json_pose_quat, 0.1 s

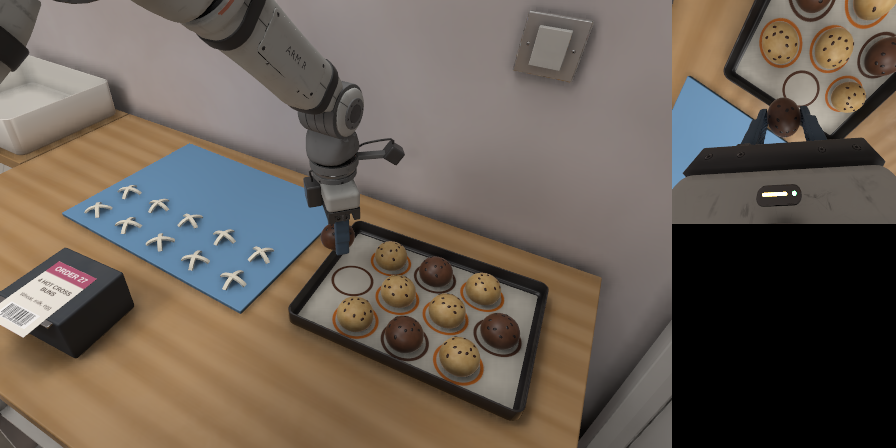R 681 -97 77, 6 -6 -100, -73 -68 0, 46. Base. Camera 182 -363 558, 68 37 -63, 50 -86 4
{"arm": {"position": [0.681, -0.097, 0.077], "rotation": [0.017, 0.916, -0.398, 0.039], "gripper": 0.046}, "base": [0.000, 0.000, 0.000]}

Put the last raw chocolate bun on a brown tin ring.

{"arm": {"position": [0.673, -0.123, 0.065], "rotation": [0.022, 0.908, -0.416, 0.039], "gripper": 0.044}}
